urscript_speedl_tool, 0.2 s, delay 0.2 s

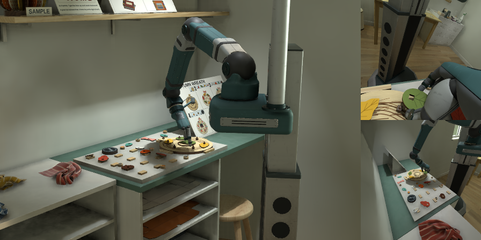R 41 603 2077, 26 96 9, 11 7 -99, 27, tips 15 17 124, 15 75 125, 6 43 69. Base. Camera 676, 0 24 97, 100 0 0

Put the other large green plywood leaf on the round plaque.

speedl(in_tool([-0.004, -0.001, 0.019, -0.02, -0.01, -0.04]), a=5)
rq_move(222)
set_thumb([-0.006, 0.001, 0.002])
set_index([0.000, 0.000, 0.000])
set_middle([0.000, 0.005, -0.005])
set_base([0.000, 0.000, 0.00])
